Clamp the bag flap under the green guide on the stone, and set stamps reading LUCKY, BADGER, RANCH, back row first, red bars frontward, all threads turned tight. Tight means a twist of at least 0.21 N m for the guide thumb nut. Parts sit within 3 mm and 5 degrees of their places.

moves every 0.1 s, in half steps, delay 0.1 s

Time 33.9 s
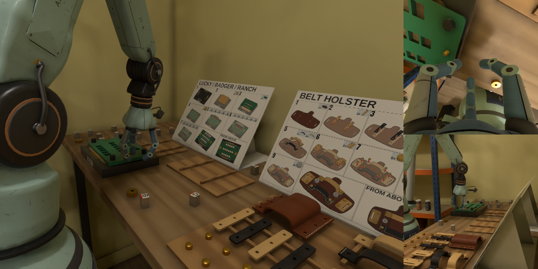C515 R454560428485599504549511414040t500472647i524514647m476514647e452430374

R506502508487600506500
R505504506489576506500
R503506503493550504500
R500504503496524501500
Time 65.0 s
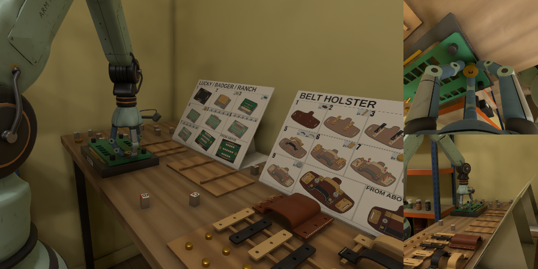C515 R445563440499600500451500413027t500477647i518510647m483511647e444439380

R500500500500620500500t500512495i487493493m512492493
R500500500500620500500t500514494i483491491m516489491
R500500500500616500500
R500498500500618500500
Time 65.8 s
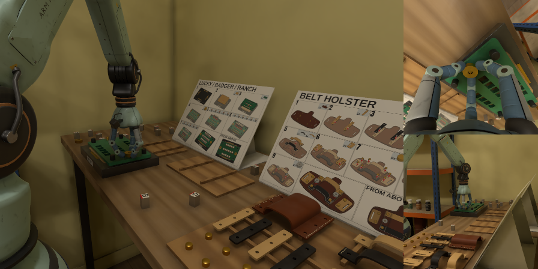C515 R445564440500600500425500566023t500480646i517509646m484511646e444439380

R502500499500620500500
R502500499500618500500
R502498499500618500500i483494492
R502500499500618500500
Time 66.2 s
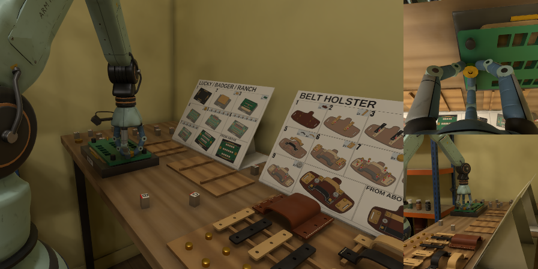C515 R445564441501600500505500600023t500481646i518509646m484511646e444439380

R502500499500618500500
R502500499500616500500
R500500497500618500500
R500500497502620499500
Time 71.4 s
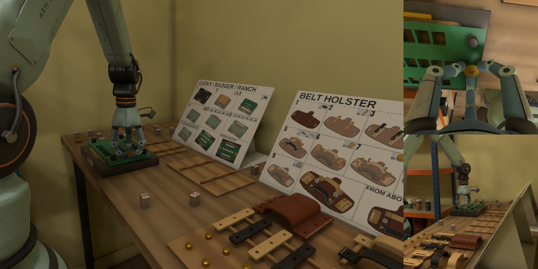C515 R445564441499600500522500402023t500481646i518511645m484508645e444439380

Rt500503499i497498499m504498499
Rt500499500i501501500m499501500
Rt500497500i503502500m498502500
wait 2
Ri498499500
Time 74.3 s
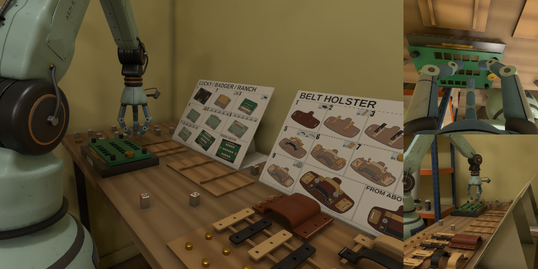C515 R446550465499600500522500402034t500475646i521513647m479512646e443435395

B517521500
B512515500
B506507500
R500498497
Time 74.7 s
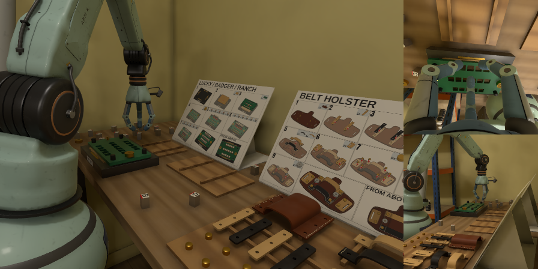C515 R446551476499600500522500402034t500475646i521513647m479512646e443435408

hold
hold
hold
hold
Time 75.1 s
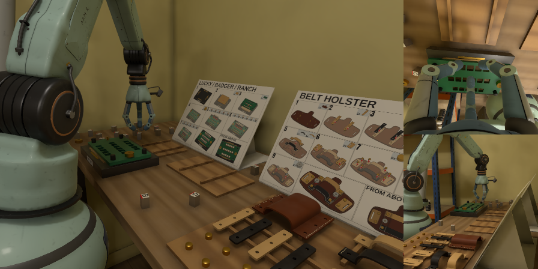C515 R446550476499600500522500402034t500475646i521513647m479512646e444435408

hold
R497500500500498500500t500499500i502501499m498501500
R487500506500484500500t500497500i503501499m497502500
R473500512500464500500i503501500
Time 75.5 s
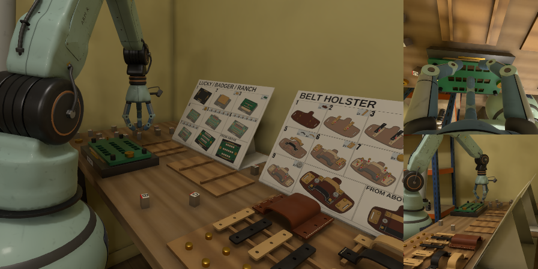C515 R445550476500600500524500403035t500474646i522513646m478512646e443435408

R453500518500440500500
R435500525500418503500
R425500531500402503500
R419500533501396502500
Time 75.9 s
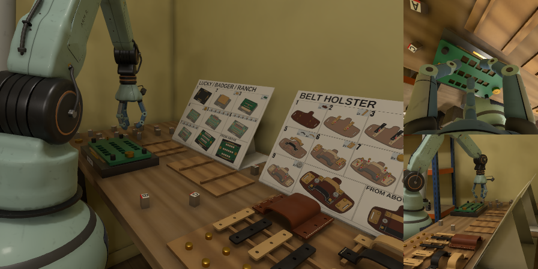C515 R434550481499600499569500427040t500472646i524514647m476514646e440436412

R416500533501394502500
R419500533500394503500
R417500535500392503500
R420500532500396503500
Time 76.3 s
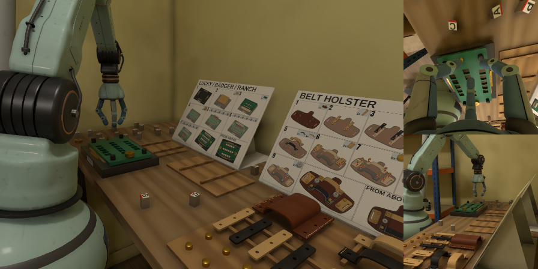C515 R416550488499600499600501501040t500472646i524514647m476514646e433439418

R420500532501396502500
R419502533501394502500
R417502532500394500500
R417500532498394501500
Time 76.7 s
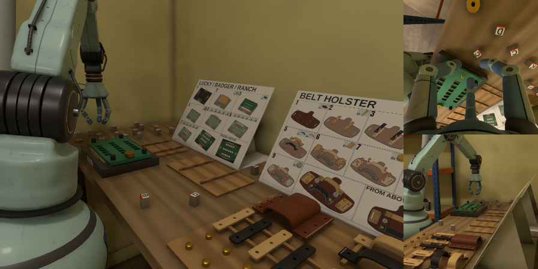C515 R398550496500600499569501573040t500472646i524514647m476514646e424445425

R419500533500394503500
R421506534501396502500
R428524529501404502500
R441544523501424502500
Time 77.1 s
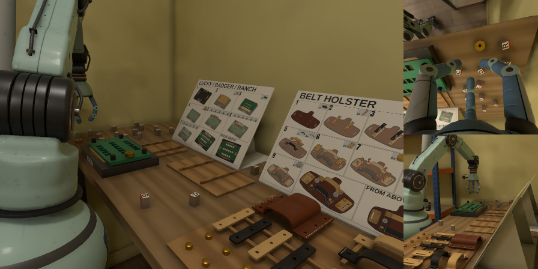C515 R380551503501600499496501600040t500472646i524514647m476514646e413453431

R466550512500456500500
R491544505500484500500
R500526500
hold
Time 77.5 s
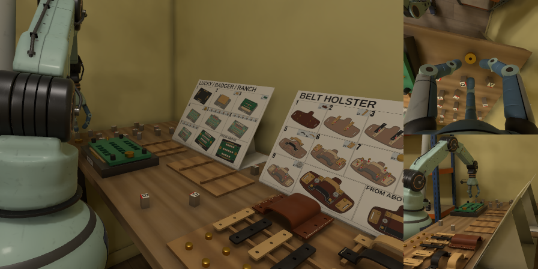C515 R374561505501600499468502595040t500472646i524514647m476514646e407461436

hold
hold
hold
R500516500
R500532497501500502500
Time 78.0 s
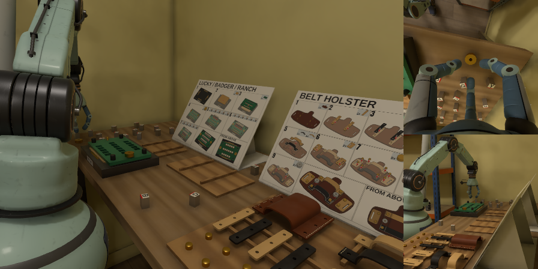C515 R374561505501600499468501595040t500472646i524514647m476514646e407461436

R500542497
R502542499t500504500i495498500m504498500
R502540499
R500532500t500504500i495498500
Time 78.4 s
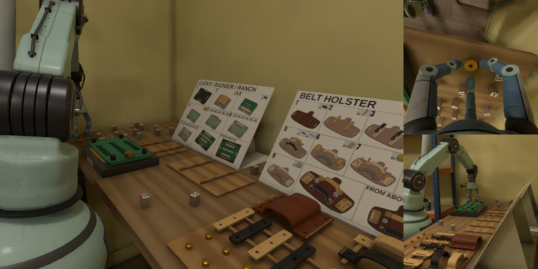C515 R374570505500600499468501595039t500472646i524513647m476514646e407464438

R500516500t500504500i495497500m504498500
R500506500t500504500i496497500m504498500
Rt500504500i496497500m504498500
Rt500504500i499500500m499500500
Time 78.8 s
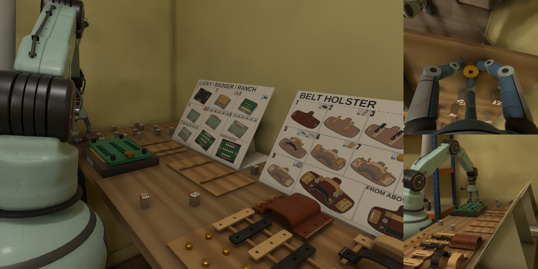C515 R374574505500600500468501595028t500478646i518511647m480511647e406466439

Rt500501500i497498499m503498499
Rt500506497i490494495m509495496
R500498500t500510495i484491492m516491492
R500478500t500512494i483490490m517490491
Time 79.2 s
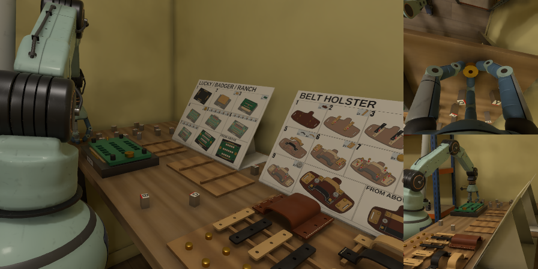C515 R374574505500600499468501595025t500480646i517510647m481511646e406466439

R500450500
R506416498500488500500i484491491m516491492
R515396493500470500500m516492492
R531410485500438500500
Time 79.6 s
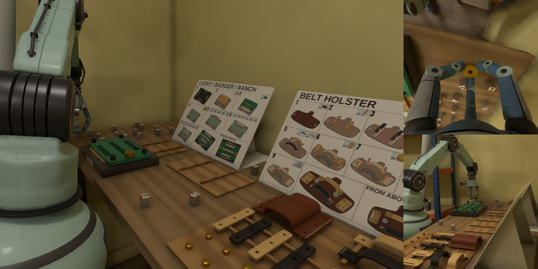C515 R375560504500600500461500592023t500480646i516510646m482510646e408461436

R543442477500410500500
R551470474499394498500
R552490472499390498500
R552500472497392500500
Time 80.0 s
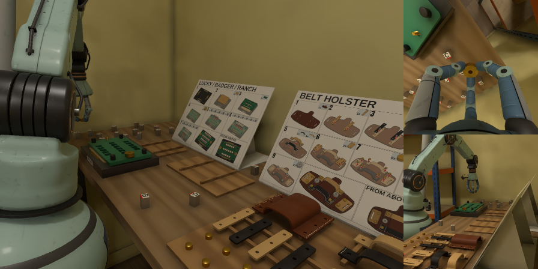C515 R384549499500600501412500547023t500480646i516510646m482510646e415450429

R552500472497392500500
R552500472500390500500
R551500471500388500500
R550500472499390498500
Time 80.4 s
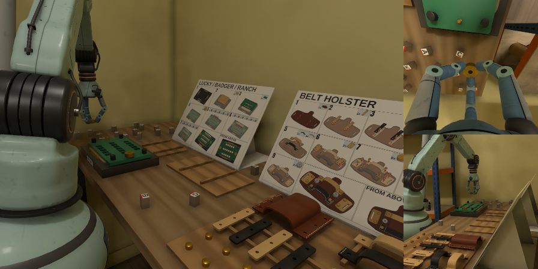C515 R396550493500600501406500466023t500480646i516510646m482510646e421444424

R551500474499392498500
R552500472499392498500
R550502472500396500500
R545516476500406500500
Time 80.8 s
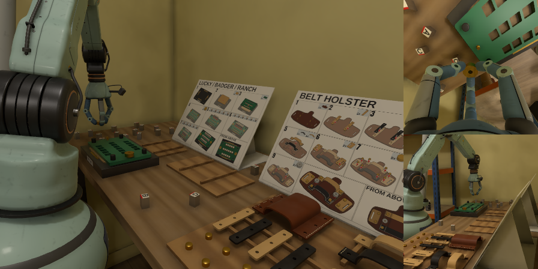C515 R407550487500600501460501408023t500480646i516510646m482510646e427440419

R534530482499426498500
R518538490499460498500
R505538496500486500500i485490492
R500524500
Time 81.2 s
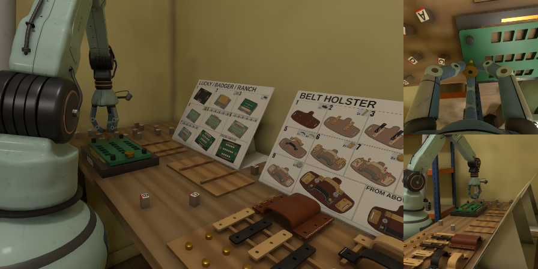C515 R413557484500600500504500400023t500480646i516510646m482510646e431439418

hold
hold
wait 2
R499504498
R497506497
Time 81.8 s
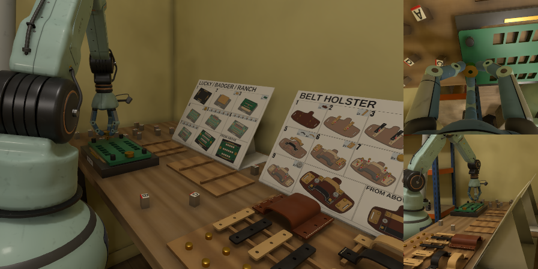C515 R413559484500600501505501400023t500480646i516509646m482510646e430440419

R499506498
R500504500
R500510500
R500518500
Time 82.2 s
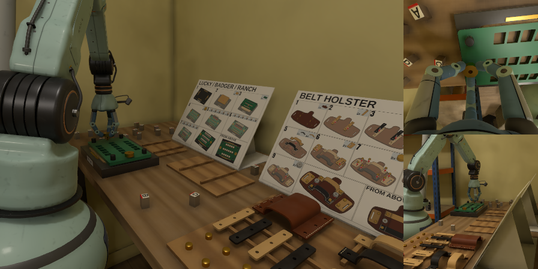C515 R413560483500600501505501400023t500480646i516509646m482510646e430441420

R500514500
R500506500
hold
hold
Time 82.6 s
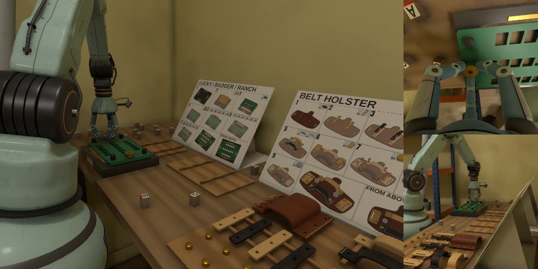C515 R413562483500600501504501400023t500481646i516510646m482511646e430442421

R500502500500548500500
R500502500500598500500
R500502500500614500500
R498502501500616500500
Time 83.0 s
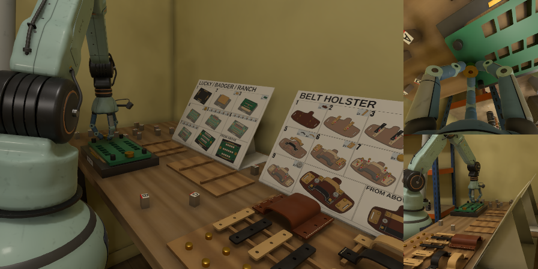C515 R413562483500600500458500409023t500481646i517509646m483511646e430442421

R498502501500618500500
R498502501502616499500i483492491m514490492
R498502501502618499500
R498500501500618500500
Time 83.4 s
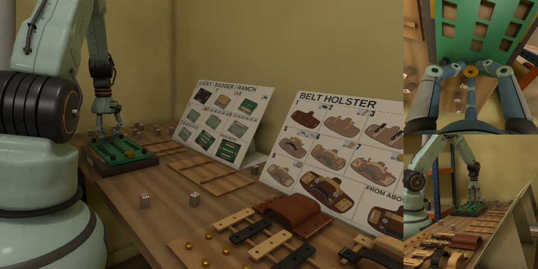C515 R413562483501600500403501475023t500480646i517509646m483511646e430442421

R498500501500620500500
R500502503500618500500
R500502503500616500500
R500500503502616499500
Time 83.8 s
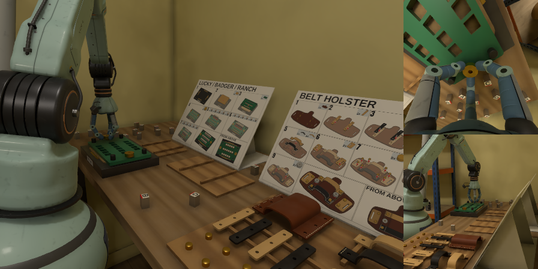C515 R412562483500600499420501560023t500480646i517509646m483510646e430442422

R500500503502616499500
R500502503502618499500
R501502502500618500500
R501500502501618502500
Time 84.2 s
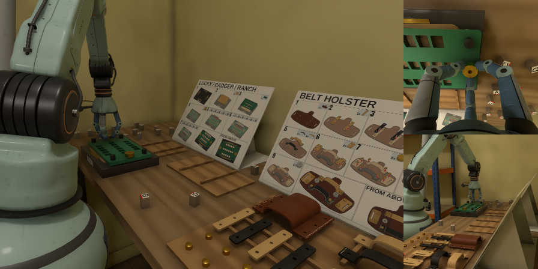C515 R412563483501600499496501600023t500480646i516509646m482510646e429443422

R501500502502618499500
R501500502502618499500
R501502502502618499500
R501502502502618499500
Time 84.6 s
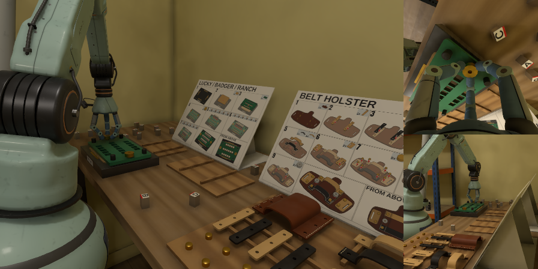C515 R413563483500600499576500565023t500480646i516509646m482509646e430442422

R501500502502618499500
R501500502502618499500i485492493m515492493
R500502500500618500500
R500502500500618500500
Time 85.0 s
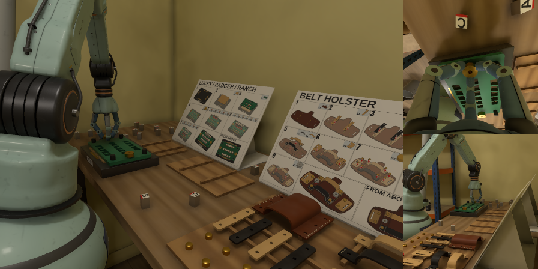C515 R413563483500600499598500482023t500480646i516509646m482510646e430442422

R500502500502616499500
R500502500502610499500
R500502500502568499500
R501502502500522500500
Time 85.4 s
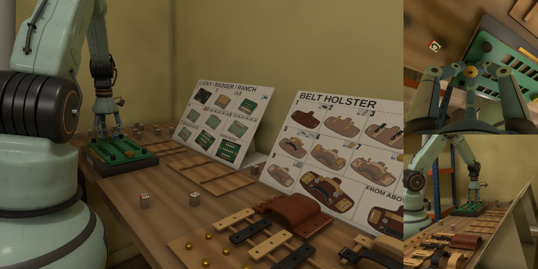C515 R413563483500600500554500416023t500480646i516509646m482510646e430442422

hold
hold
Rt500509496i489493494m512493494
R500502500500496500500t500503499i496498498m504497498
R500502500500494500500t500499500i501501500m499501500
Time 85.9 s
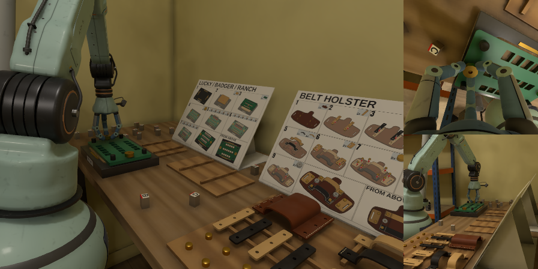C515 R413563483500600500550500414023t500480646i516510646m482510646e430442422

R501502502500486500500t500497500i503501500m497502500
R498502501500446500500t500495500i504502500m497502500
R498500501500404500500
R500498500500388500500t500499500
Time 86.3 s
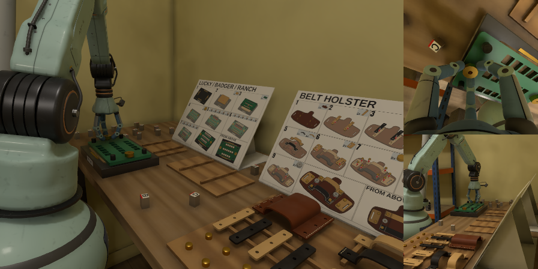C515 R413563483500600500566500425030t500477646i519511647m479512646e430442422

R500500500500384500500t500499500i503502500
R500500500498384501500
R500500500498384501500i502501500m499501500
R500500500500384500500t500499501
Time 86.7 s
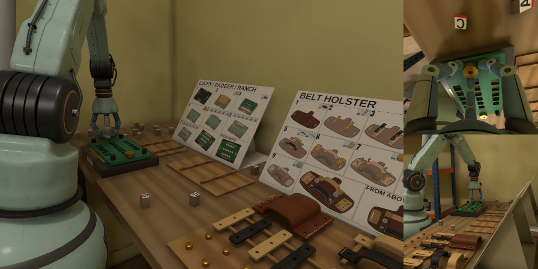C515 R413563483500600500600500502035t500475646i522513647m478512646e430442422

R500500500500384500500
R500500500500384500500
R500500500498384501500
R500500500498384501500
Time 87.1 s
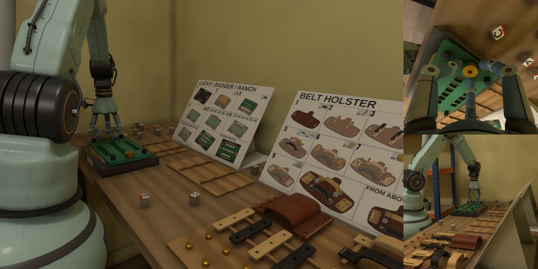C515 R413563483500600500562500578037t500474647i523513647m477513646e430442422

R500500500500384500500
R500500500500384500500
R498500501500384500500
R500500500500386500500
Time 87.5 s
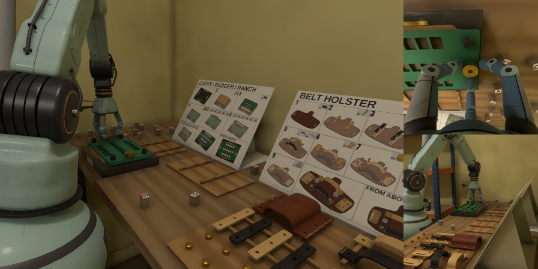C515 R413563483500600500478500598037t500474647i523513647m477513646e430442422

R500500500500384500500
R500500500500384500500
R500500500499384498500
R500500500499386498500
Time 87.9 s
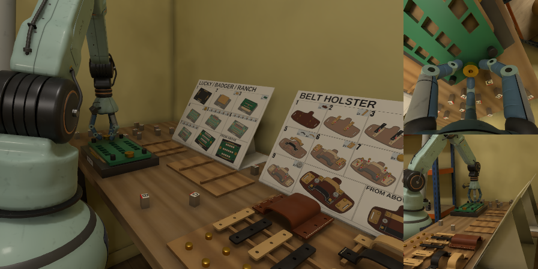C515 R413563484500600500411500545037t500474647i523513647m477513646e430442422

R500500500498386501500
R500500500498384501500
R500500500500384500500
R500500500500384500500
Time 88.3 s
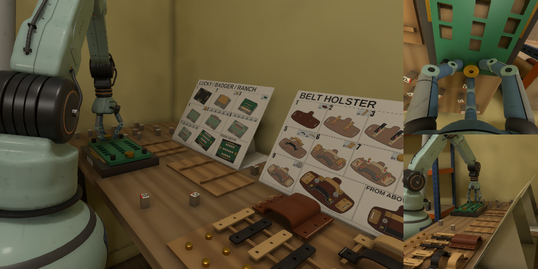C515 R413563483500600500408500461037t500474647i523513647m477513646e430442422

R500500500500386500500
R500500500500384500500
R500500500500392500500t500506500i496497500m504498500
R500500500500428500500
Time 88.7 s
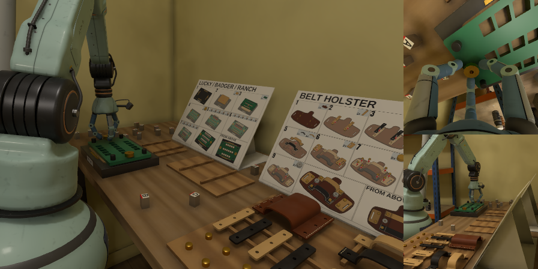C515 R413563484500600500472500404037t500474647i523513647m477513646e430442422

R500500500500470500500t500506500i496497500
R500500500500492500500t500506500i495497500m504498500
R500500500500506500500t500506500i499500500m504498500
R500500500500550500500t500500499m504498500
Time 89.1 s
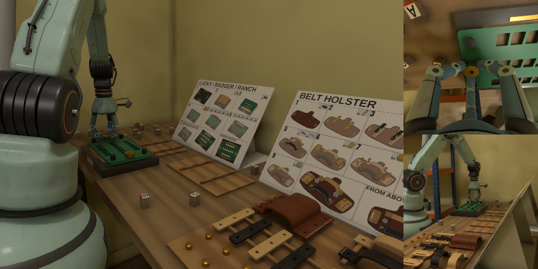C515 R413563484500600500505500400027t500480647i519511647m481511646e430442422

R500500500500594500500t500505497i493496496m505496497
R499500498500612500500t500510495i486492493m510493494
R500500500500616500500t500515493i481490490m514490491
R500500500500618500500
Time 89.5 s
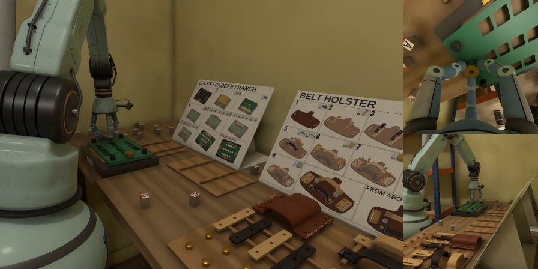C515 R413563483500600500449500414024t500481647i519510647m483511646e430442422

R500500500502620499500i481492491
R498498501502620499500
R498498501500616500500t500513494i482493491
R498500501501618502500
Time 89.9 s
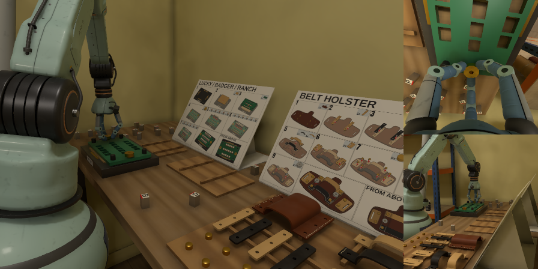C515 R413563483501600500401501486023t500482646i518509646m483511646e430442422

R497500503503620500500
R497498503500618500500
R498498504500618500500
R498500504502616499500
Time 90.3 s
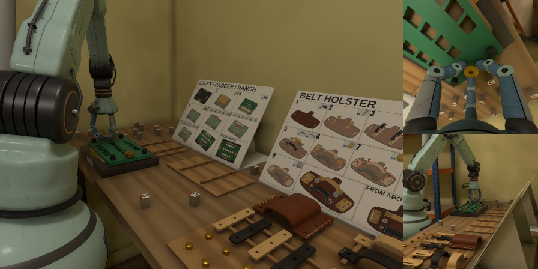C515 R413563483500600500428501569023t500482646i518509646m483510646e430442422

R500498503502618499500
R501498504501620502500
R501498504501618502500
R501498504502618499500
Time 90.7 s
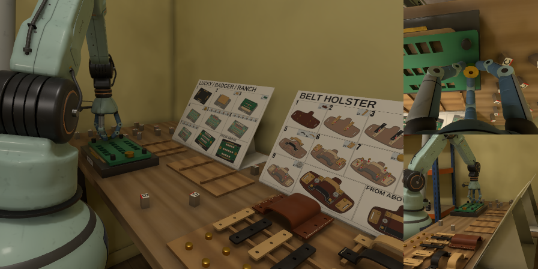C515 R412563483500600499508501600023t500482647i518509646m483510646e430442422

R501498504502618499500
R503498503502618499500i483494492m514490492
R503498503502616499500
R501498502502616499500
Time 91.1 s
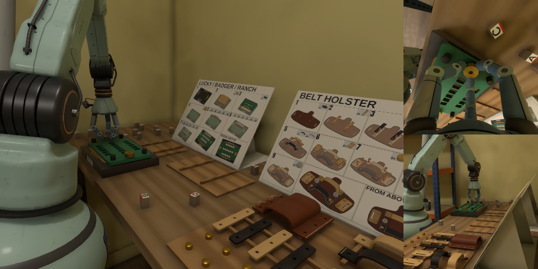C515 R412563483500600499583501555023t500482647i517509646m482510646e430442422

R503498500502618499500
R503498500502620499500
R503498500502618499500
R502498499500616500500
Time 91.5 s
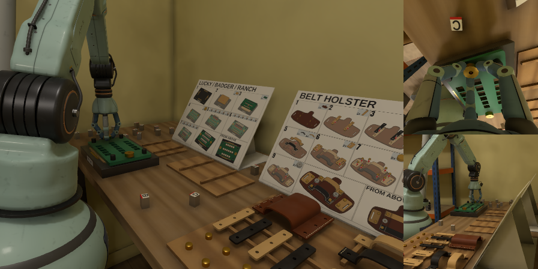C515 R412563484500600500595500470023t500482646i517510646m482509646e430442422

R502498499500608500500m516492492
R500500500502568499500
hold
R500498500500504500500t500511495i487493494m513492493
